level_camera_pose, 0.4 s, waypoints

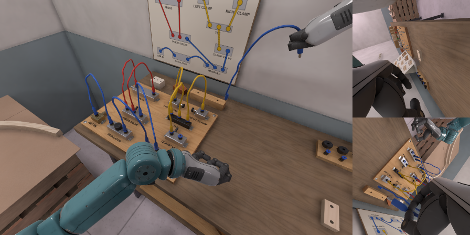R 305 165 440, 0 52 85, -83 47 -29, 0, tips 19 38 107, 19 52 108, 7 45 63. L 113 425 244, 54 47 70, -79 0 61, 13, tips 18 -27 106, 18 -67 108, 6 -43 74. Base. Head -7 46. Camera 585, 0 72 70, 100 0 0
R576541360500552585417547471000t500500500i500500500m500500500 L528606311554547570421500561013t500500500i500500500m500500500 B500500500 E500500

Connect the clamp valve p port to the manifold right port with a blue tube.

R570538355479535591444572459000t502523484i505479483m500501500 L530608311555547569421500562013i500501500m499500500
